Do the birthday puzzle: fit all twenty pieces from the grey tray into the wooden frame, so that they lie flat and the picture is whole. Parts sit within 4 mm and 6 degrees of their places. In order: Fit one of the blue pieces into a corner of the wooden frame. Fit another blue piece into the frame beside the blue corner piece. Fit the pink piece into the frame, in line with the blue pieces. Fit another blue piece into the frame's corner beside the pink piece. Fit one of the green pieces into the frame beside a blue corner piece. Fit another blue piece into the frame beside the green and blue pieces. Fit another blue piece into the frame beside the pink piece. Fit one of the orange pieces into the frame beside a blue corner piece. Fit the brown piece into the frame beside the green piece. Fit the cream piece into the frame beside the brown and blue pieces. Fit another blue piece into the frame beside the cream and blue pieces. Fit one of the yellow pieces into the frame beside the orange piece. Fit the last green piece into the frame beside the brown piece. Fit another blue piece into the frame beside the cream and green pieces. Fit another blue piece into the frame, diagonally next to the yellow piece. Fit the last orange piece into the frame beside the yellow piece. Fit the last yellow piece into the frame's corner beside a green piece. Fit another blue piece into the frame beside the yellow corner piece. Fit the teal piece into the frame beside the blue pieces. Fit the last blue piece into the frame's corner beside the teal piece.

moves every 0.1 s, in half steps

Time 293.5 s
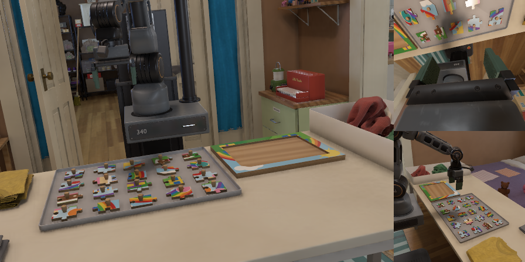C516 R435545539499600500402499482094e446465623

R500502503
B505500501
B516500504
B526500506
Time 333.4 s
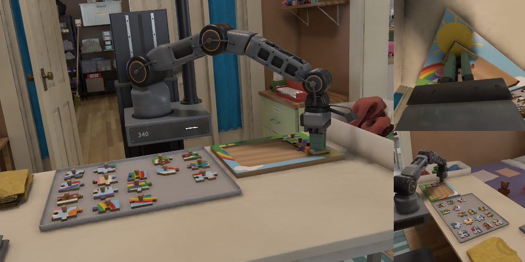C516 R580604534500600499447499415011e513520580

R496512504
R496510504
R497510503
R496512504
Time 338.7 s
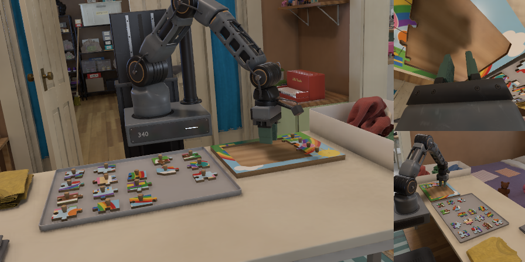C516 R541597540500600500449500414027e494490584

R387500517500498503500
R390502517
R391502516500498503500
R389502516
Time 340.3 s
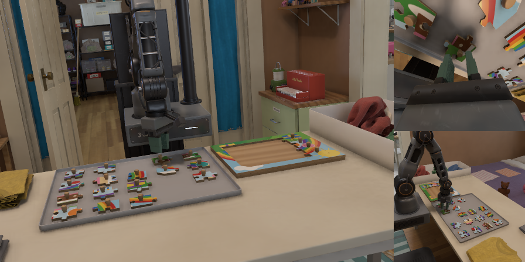C516 R460601551497600502451500413027e455472587

hold
R499500501499498501500
hold
hold
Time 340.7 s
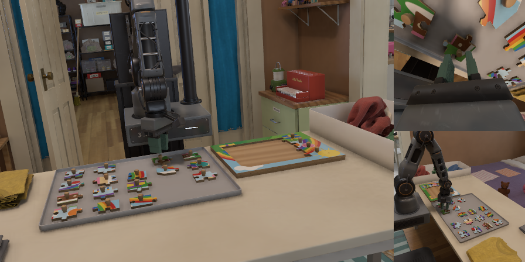C516 R460601551496600501452499412027e455472587

hold
hold
hold
R501502501
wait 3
R501510501
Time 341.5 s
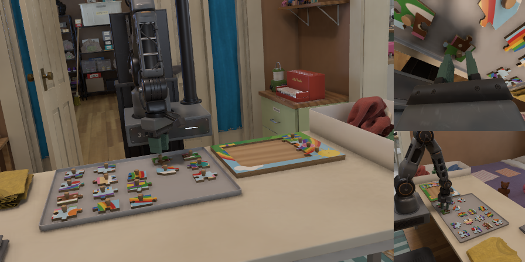C516 R460601551496600501452499412027e455472587

R503518500
R503526500499500499500
R500528503
R499524504
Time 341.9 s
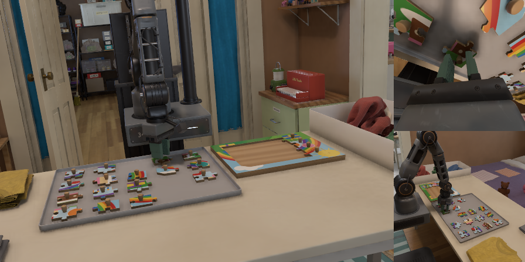C516 R461606550497600501452499412027e456475581

R500518503
R500510503
hold
hold
R499502501500500500473
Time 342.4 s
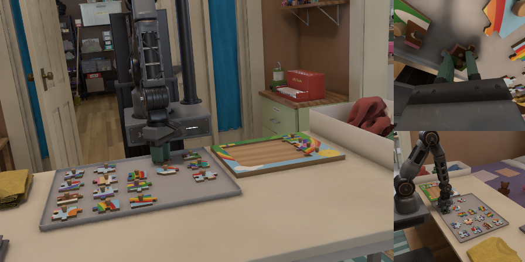C516 R461608550497600501452499412027e457476579

hold
hold
hold
hold
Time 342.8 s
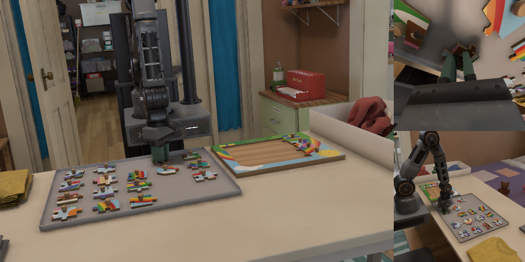C516 R460608550497600501452500412012e457477579

hold
hold
hold
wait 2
R502478504500502500500
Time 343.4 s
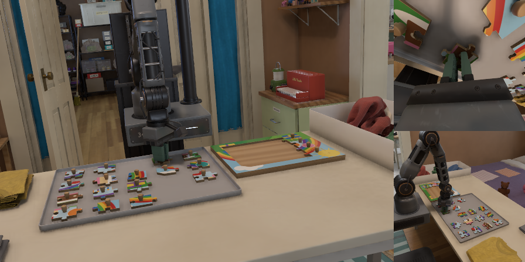C516 R461607550497600501452500412011e457477579

R511454505500506500500
R540448513500518500500
R568458518500532500500
R588476520501540499500
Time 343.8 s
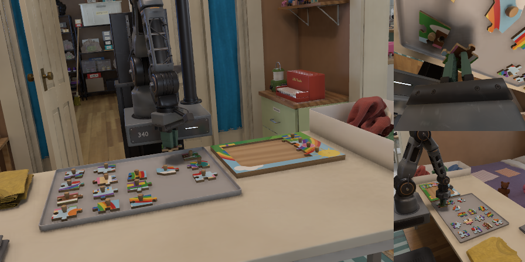C516 R469598552497600501441499420011e458471591

R598492524501546499500
R603502526501550499500
R603502526500552500500
R601502524500554500500
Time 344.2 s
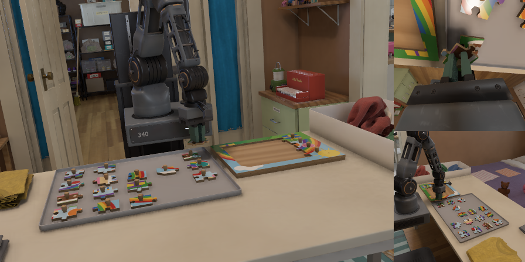C516 R493596557497600502413499451011e467472593

R603504526500558497500
R603504526500560497500
R603502526501558499500
R604502524500558500500
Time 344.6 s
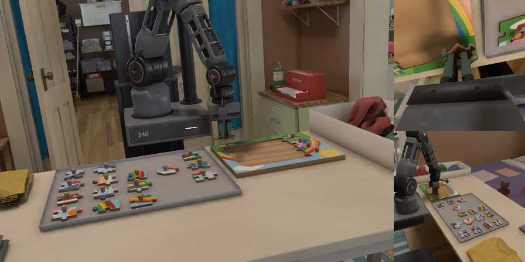C516 R516596562499600502400499493011e478475595

R603504526500556500500
R603504526499554499500
R601502524500550497500
R597504523501546499500
